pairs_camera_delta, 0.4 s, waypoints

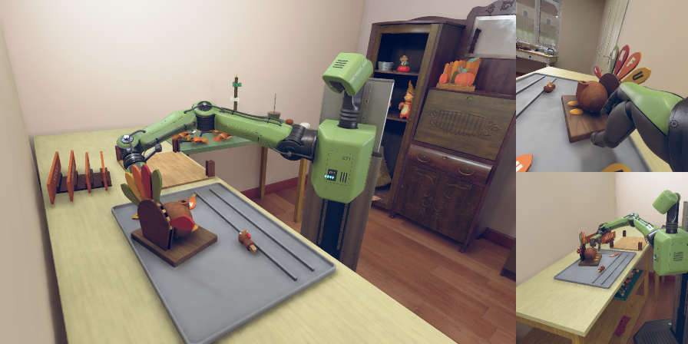R -297 93 866, 40 91 9, 22 0 -98, 25, tips 15 19 124, 15 75 125, 7 44 75, -10 41 66. Base. Camera 495, 6 -93 -37

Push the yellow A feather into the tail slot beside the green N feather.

position x=-28 y=-35 z=+12 rotation rx=+5.0 ry=-24.8 rz=+9.2 grip=+1 thumb thumb_x=+0 thumb_y=+0 thumb_z=+0 index index_x=+0 index_y=+0 index_z=-1 middle middle_x=+0 middle_y=-1 middle_z=+0 ring ring_x=+0 ring_y=+0 ring_z=+0 | base forward=+0 left=+0 turn_left=+0.0
